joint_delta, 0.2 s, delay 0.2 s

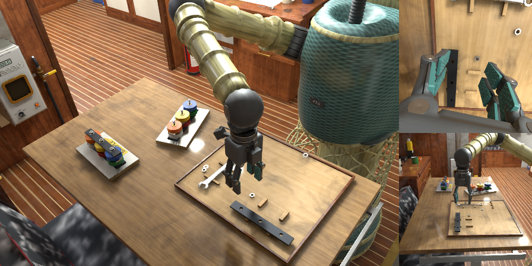R joints 121 13 72 92 -60 -81 -15, 698 135 963, 0 -1 -100, -100 6 0, 62. Torso joints 455. Camera 1128 587 1653, -43 -63 -64, -78 62 -9

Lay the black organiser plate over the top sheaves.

R449421506430470516415500 T502
